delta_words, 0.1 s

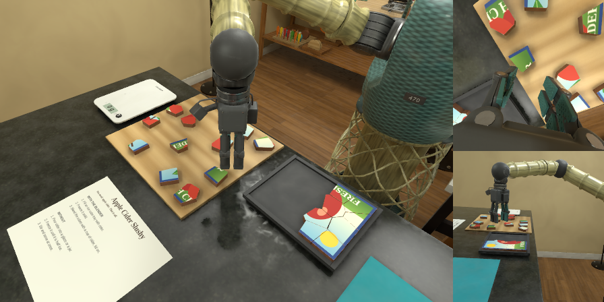R 15 437 467, 0 100 -1, 3 1 100, 53. Camera 505, 0 68 73, 100 0 0

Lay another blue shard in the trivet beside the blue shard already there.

R left 59 away 17 cw 9
